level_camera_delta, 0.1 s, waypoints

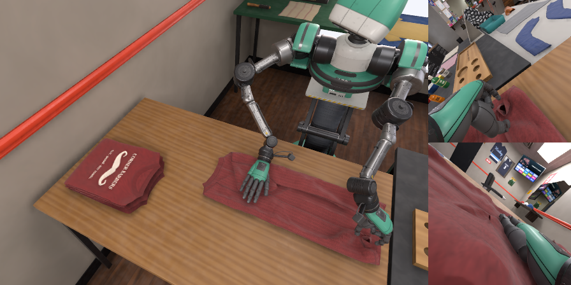R 155 991 606, -19 90 -40, -38 -44 -81, 30, tips 56 103 74, 27 143 97, 5 154 102, -17 145 97, -40 123 85. L 493 899 370, -8 99 -6, -86 -4 51, 30, tips 15 -15 124, 15 -78 125, 6 -43 74, -10 -40 66, -22 -39 60. Base. Camera 1746, -2 74 67, 100 3 0

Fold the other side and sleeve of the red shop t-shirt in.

R501513501500500500501t500500500i500500500m500500500r500500500l500500500 L500500500t500500500i500501500m500500500r500500499l500499499 B500500500
